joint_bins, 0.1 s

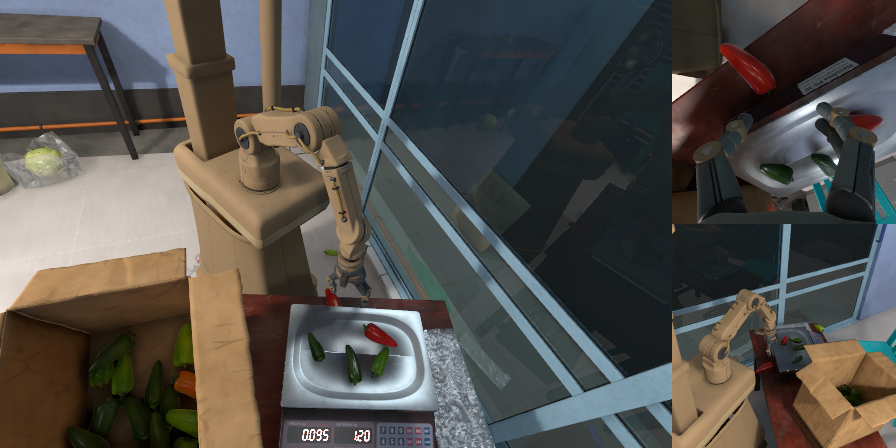R joints 3 53 94 -7 28 -28, 436 -22 136, 16 -1 -99, 94 30 15, 65, tips 0 -40 122, 10 39 123, -10 40 123. Torso joints 316. Camera 606 -394 825, -38 56 -73, 73 67 14

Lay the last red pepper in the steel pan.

129 130 130 131 126 107 156 128 128 128 128 128 128 128 128 128 128
